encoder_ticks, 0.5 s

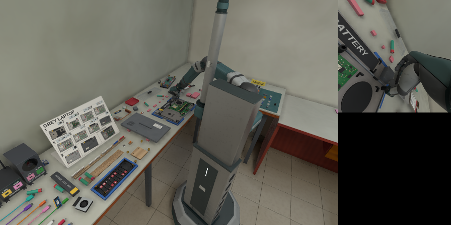R joints -74 77 65 -5 -32, 258 692 840, 35 8 -93, -16 99 2, 18, tips 17 23 106, 17 69 108, 6 44 74. Torso joints 771. Base. Camera -871 -325 1737, 59 56 -58, 72 -70 5
1201,2925,2787,1991,1686,18,17,23,106,17,69,108,6,44,74,771,0,0,2048

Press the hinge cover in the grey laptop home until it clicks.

1208,2917,2776,2034,1825,19,17,18,106,18,60,108,6,44,74,771,0,0,2048
